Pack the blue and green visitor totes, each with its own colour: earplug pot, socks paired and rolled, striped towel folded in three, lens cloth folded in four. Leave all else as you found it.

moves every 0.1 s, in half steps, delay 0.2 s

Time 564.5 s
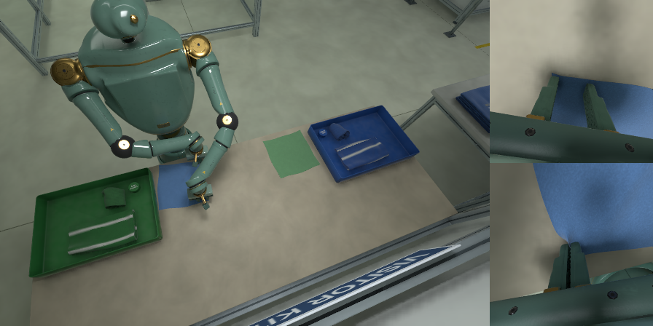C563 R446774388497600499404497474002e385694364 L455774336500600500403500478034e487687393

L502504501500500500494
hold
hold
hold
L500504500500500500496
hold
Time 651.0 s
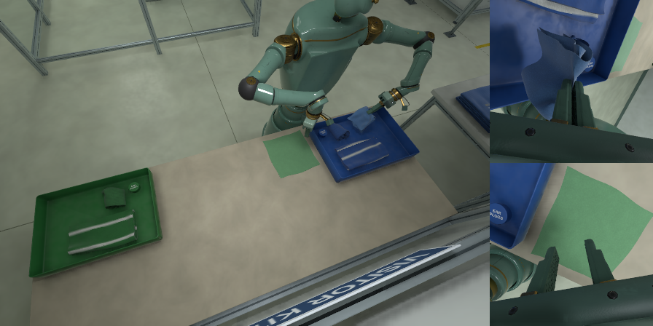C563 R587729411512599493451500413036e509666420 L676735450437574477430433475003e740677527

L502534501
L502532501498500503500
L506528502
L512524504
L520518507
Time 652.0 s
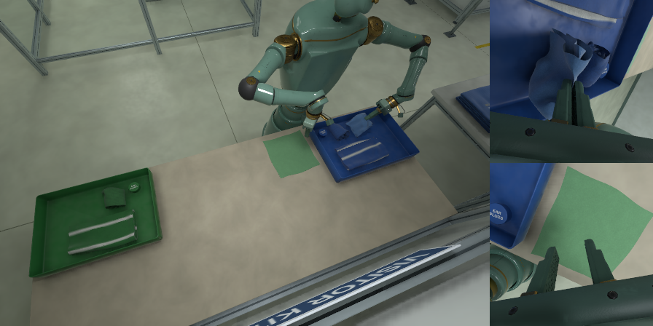C563 R587729411512599493451500413036e509666420 L681749452435572476432431476003e740682528

L531508512
L530508510
L525506509501500498500
L517504508
L509502505500500497500
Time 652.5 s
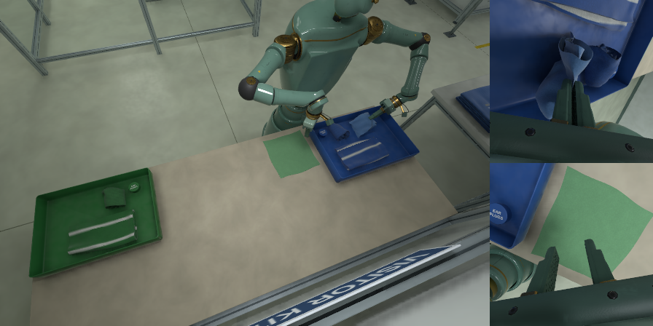C563 R587729411512599493451500413036e509666420 L689751455436574477431432475003e740681532

hold
hold
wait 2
L506504502502500497500
L514512505503500492500
L521518509504500488500
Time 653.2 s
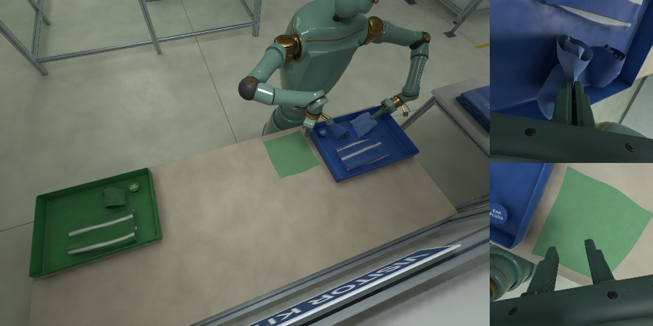C563 R587729411512599493451500413036e509666420 L691752455437575477430433475003e740681533

L524522511505498486500
L525524509507498485500
L525526509506500482500
L521528509507500480500
L520530507508500476500
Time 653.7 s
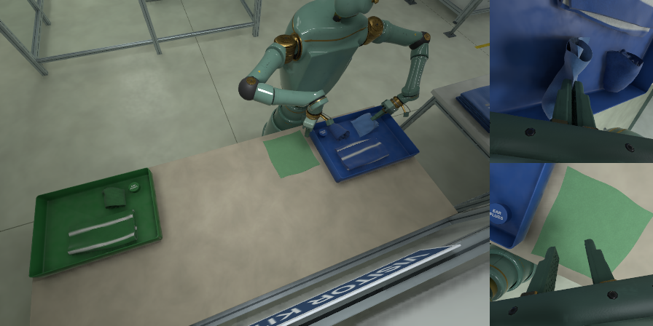C563 R587729411512599493451500413036e509666420 L696756457445581480424442472003e740681533

L517532508509500475500e500498480
L517532508509500475500
L512532507509500475500
L509532505511500473500
L506526502509500475500
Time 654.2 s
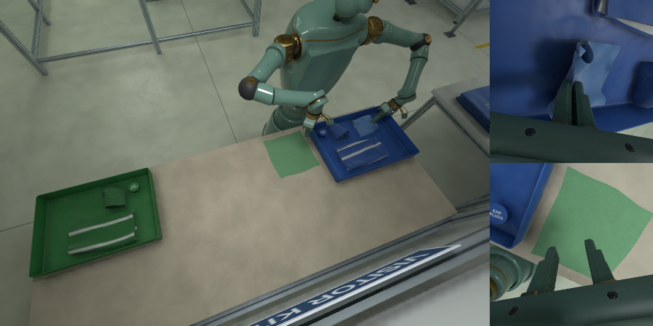C563 R587729411512599493451500413036e509666420 L701764459463592487414460469003e740681529

L504518501507500480500
L503510502504500488500
hold
hold
hold
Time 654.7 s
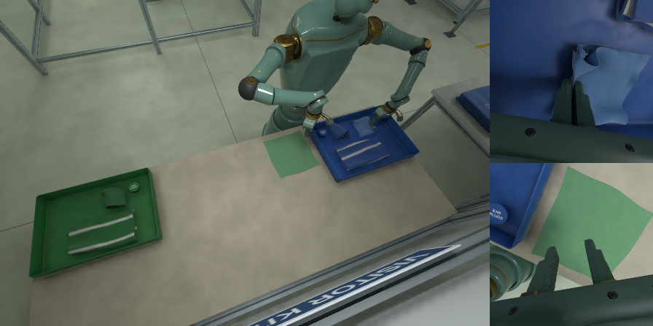C563 R587729411512599493451500413036e509666420 L703770460480598493408479467003e739683523

L500500500500500497514
L502498501502500494509
L502498501503500492500
L502496501503500490507
L502496501503500490500
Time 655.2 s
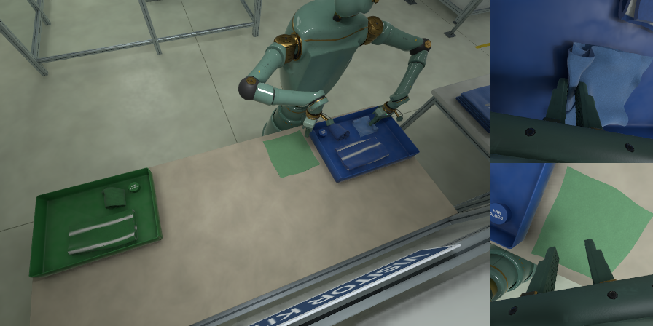C563 R587729411512599493451500413036e509666420 L703770460483598494407482466012e739683523

L503496502503500490510
L503490502505500491500
L503482502505500491500
L505472504503500492500
L504468505503500492508
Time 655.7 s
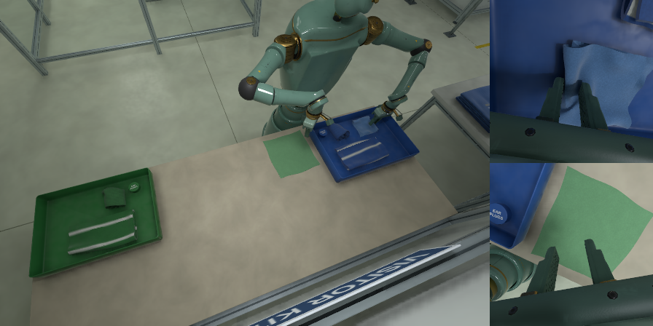C563 R587729411512599493451500413036e509666420 L704769460492600497406491466022e739683521

L498464506502500494500
L485462509501500496515
L474460511502500497500
L466460514502500497515
L461460515502500497500
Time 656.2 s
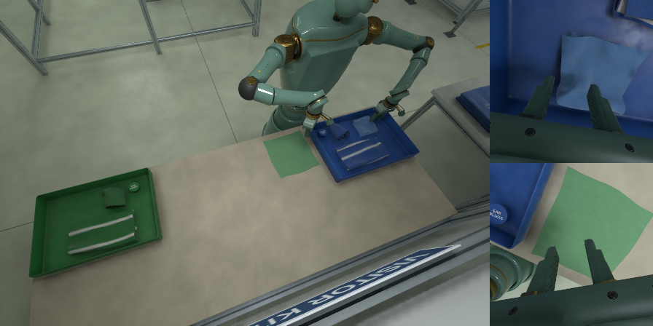C563 R587729411512599493451500413036e509666420 L703760462497600498406497466045e739680521

L462460516502500497510
L466464514
L471470511501500498500
L482484507
L493494502
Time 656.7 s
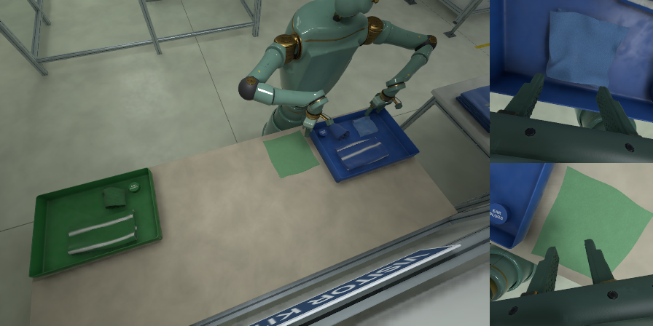C563 R587729411512599493451500413036e509666420 L694750465500600500406500466070e740677519

hold
hold
L500486490500502500496
L500472477500500500484
L498454460500500500500
L497444445500500500492e493468454
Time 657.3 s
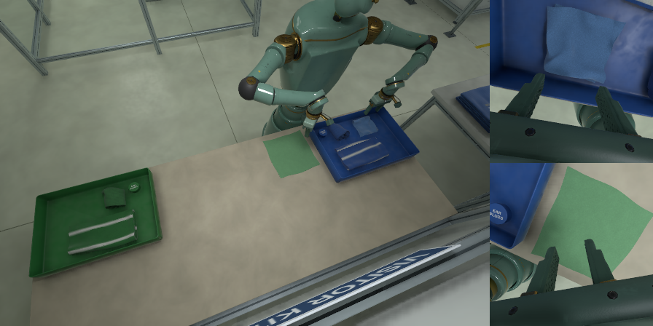C563 R587729411512599493451500413036e509666420 L692748465500600500406500466066e739676518

L491446430
L484458422500500500494
L479470416
L477480412500500500494
L475484411
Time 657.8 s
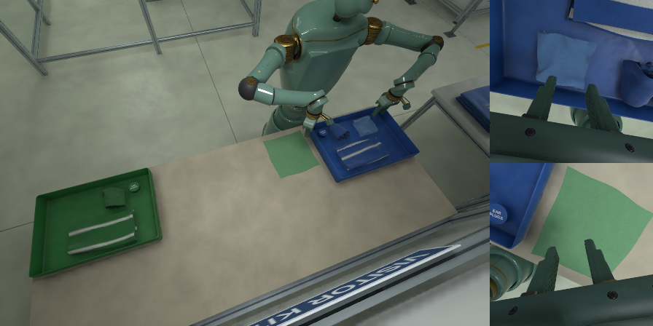C563 R587729411512599493451500413036e509666420 L691736450500600500406501466040e737669505

L476484416
L482488435497500500500
L487492455
L494496478
L498498493498500499503
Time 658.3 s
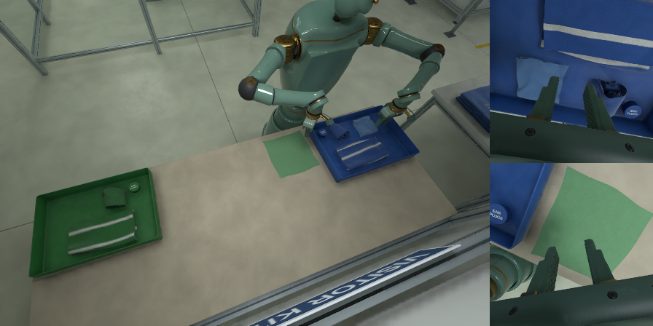C563 R587729411512599493451500413036e509666420 L685731428500600501406501466034e728667486

L500498500
L500498500500500500495
hold
hold
hold
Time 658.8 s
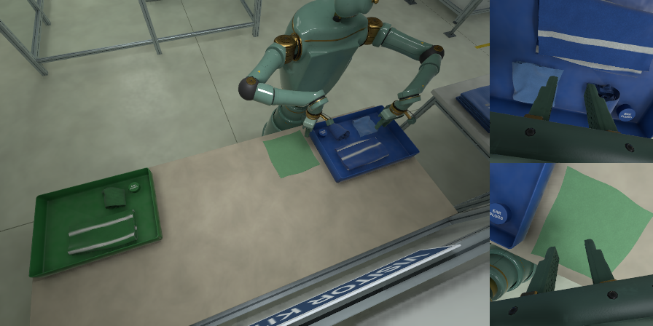C563 R587729411512599493451500413036e509666420 L684731425501600500406501466032e726667484

L500500503
R502500501
R505500504 B500498500
R508498503 B500497500
R508498503 B500495500
R509498505 B500494500
R511500506 B500494500
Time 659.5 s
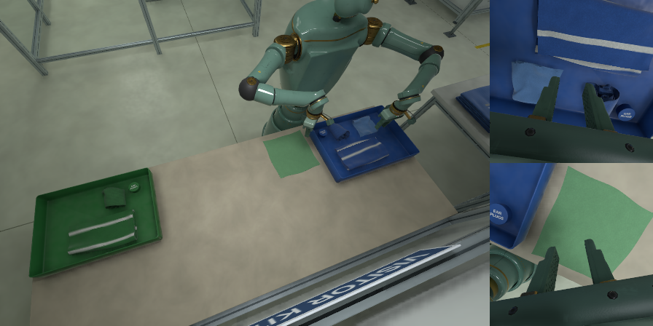C563 R587729411512599493451500413036e509666419 L684731425500600500406501466032e726667484

R514500505 B500493500
R518500506 B500491500
R518498506 B500490499
R518500509 B500490499
R521500509 B500489500
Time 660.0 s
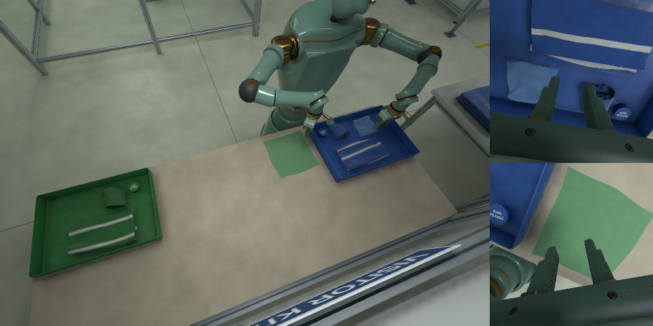C563 R587729411512599493451500413036e509666416 L680731424500600500406501466032e722667483

R525500509 B499488500
R525498509 B499487500
R524498511 B500486499
R525498509 B500485499
R528500509 B500485500
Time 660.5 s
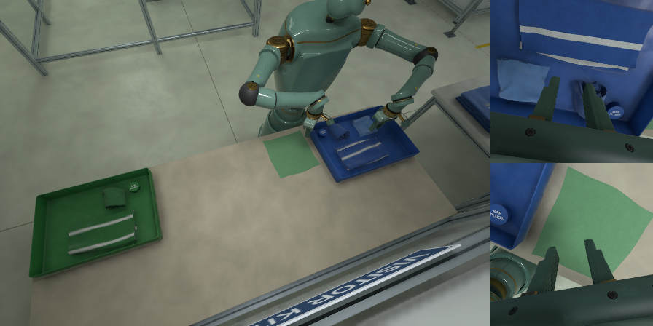C563 R587729411512599493451500413036e509665411 L675731422500600500406501466032e717667480

R530500513 B500484500
R532498514 B500484499
R531498512 B500483499
R531500512 B500483500
R533500513 B500483500
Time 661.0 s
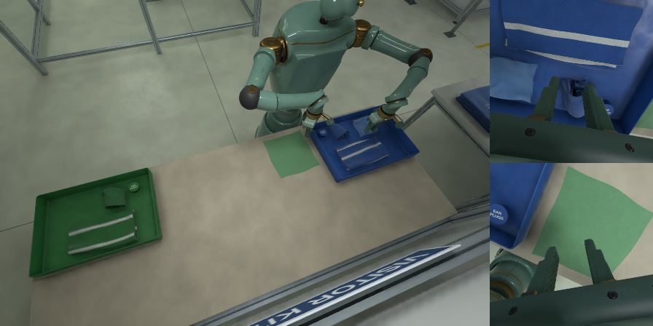C563 R587729411512599493450500413036e509665406 L667731419500600500406501466032e709667477

R533498513500498500500 B499482499
R533498513 B499482499
R533498513 B500482500
R535500514 B500482500
R536500512 B500482499
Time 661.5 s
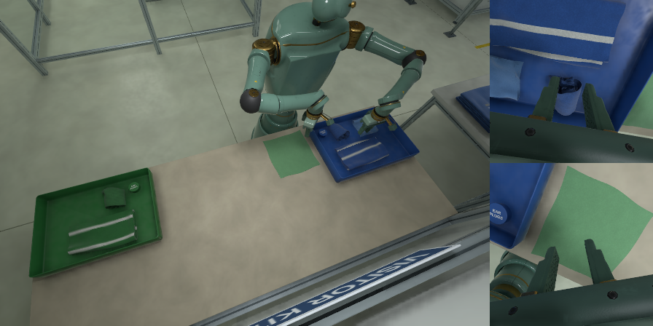C563 R587729411511599493451500413036e510664401 L658731416501600500406501466032e700667474

R533498513 B500482499
R533498513 B500482499
R533498513 B500482500
R532500514 B500483500
R531498512 B500484500
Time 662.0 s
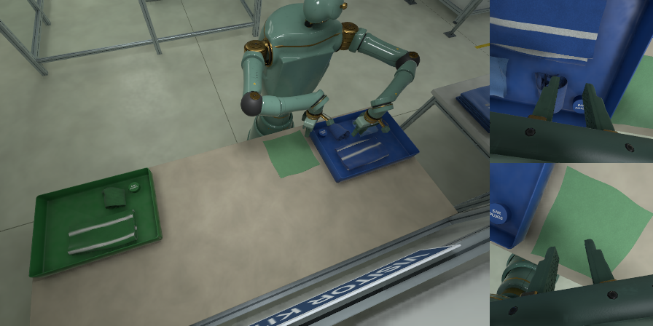C563 R587729411511599493451500413036e511663396 L649731412501600500406501466032e691667470

R531498512 B499484499
R530498510 B499484499
R526500512 B500484500
R527500511 B500485500
R527500511 B500486499
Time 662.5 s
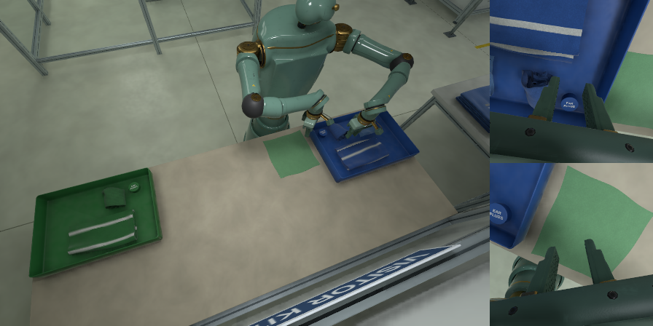C563 R587729411511599493451500413036e512663394 L641731409501600500406501467032e683667468

R525498509 B500487499
R523498510 B500488500
R521498509 B500489500
R520500507 B500490500
R518500506 B500490500
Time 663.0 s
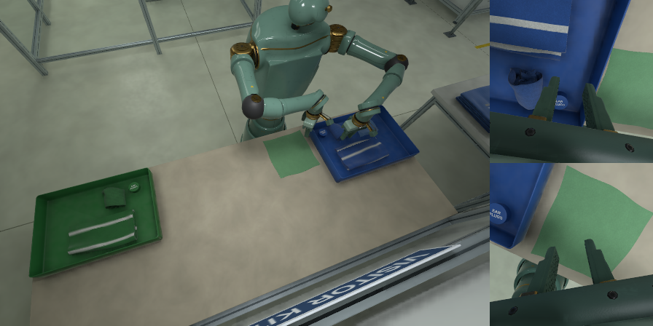C563 R586729411512599493451500413036e512662392 L634731407501600500406501467032e676667465

R517500508 B500491500
R512498507 B500492499
R511498506 B500493499
R511498506 B500495500
R509500505 B500496500
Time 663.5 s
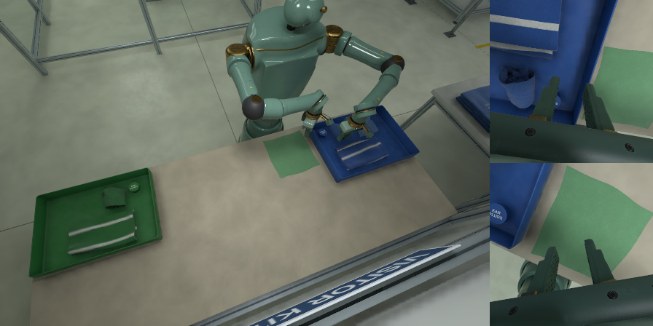C563 R586729411512599493450500413036e513662392 L629731405501600500406501467032e672667463

R508500503 B499497500
B499498500
R500498503
hold
hold
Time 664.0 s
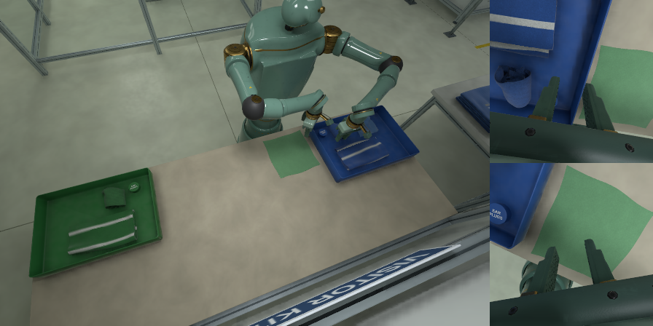C563 R586729411512599493450500413036e513662392 L627731405501600500406501467032e670667463

hold
hold
R492502507500506500500 L495500496
R483506515502512501503 L493502490
R469512524503520502500 L488504483
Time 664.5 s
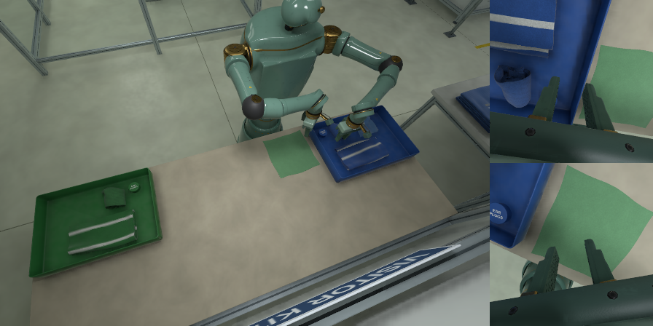C563 R586729411512599493450500413036e513662392 L627731404500600500406501467032e670667463

R460518532504526505494 L484504478
R455520536505530506500 L481506475500498500500
R456520537505532506500 L481506475
R456520537504532505500 L478508473
R460522535505532504500 L471510472
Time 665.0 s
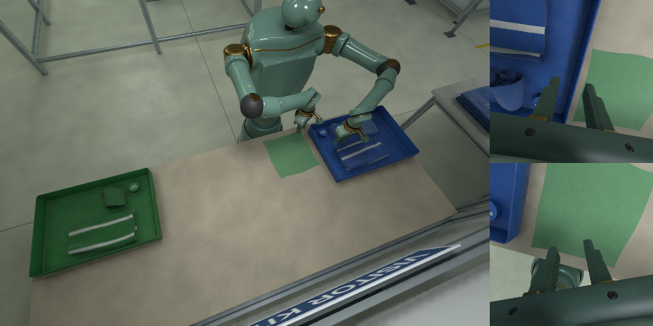C563 R577733418507600494433500426033e511660391 L624732399500600501406501466032e666668458

R468524531505530504500 L452516471
R475526526505528504500 L435522470
R482528524505526504500 L422528470
R486530522506528502500 L416530471
R488530519503526502500e504524498 L414530471
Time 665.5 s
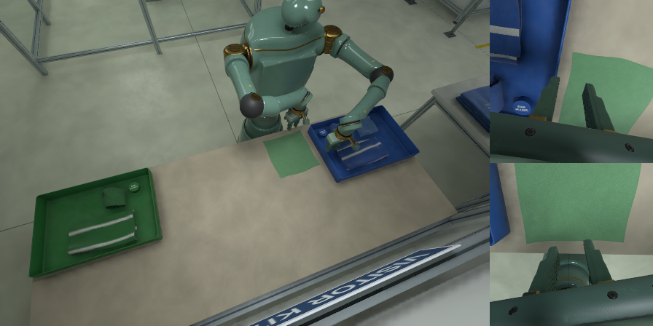C563 R569739426502600497415500447033e510660391 L612737391500600501406501466032e657670449

R488530516503524502500e501526498 L415532470
R490532513502516501500e503524500 L421538472
R494532508502510501500 L428542475
R498528506 L443540482
R500518503501502498500 L463528486
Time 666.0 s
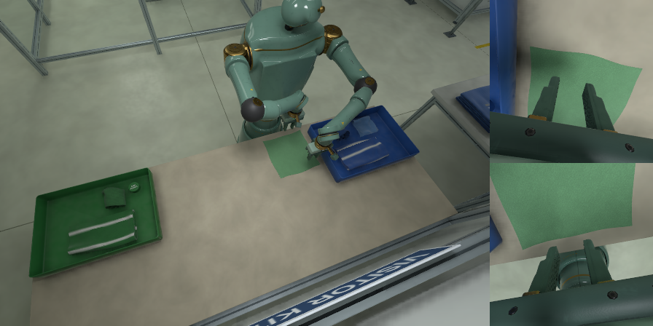C563 R566748430500600499407500464033e512665391 L591746384501600501406501466032e639676438

L482514494
R500502500500500500500
hold
hold
R499516502 L500516500
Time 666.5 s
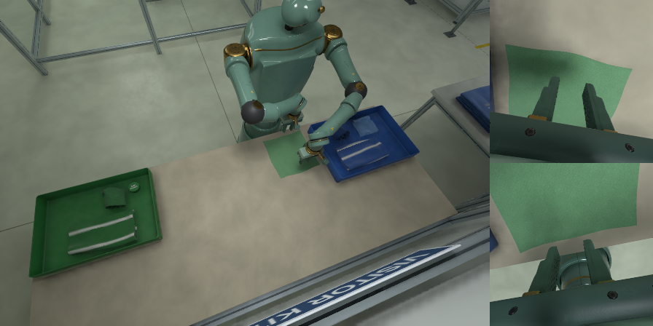C563 R566751431500600500406500466033e512669391 L584751381500600501406501466032e630680435

R498536503 L500536500
R498562503 L503564500
R498578503 L504580498
R498578503 L503578500
R498562503 L502560501
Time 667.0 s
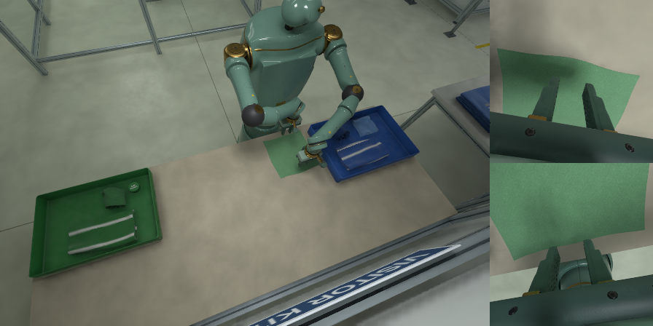C563 R566761431500600500406500466033e513674392 L584761381500600501406500466032e628685436

R499542502 L500542503
R500526500 L500526500
R500514500 L500516500
R500510500 L500510500
R499506502500500500497
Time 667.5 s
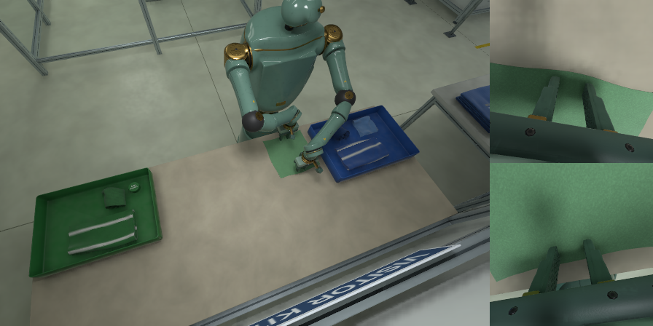C563 R566773431500600500406500466033e513685394 L584773381500600500406500466032e624694437

hold
L500504500500498500500
hold
hold
hold
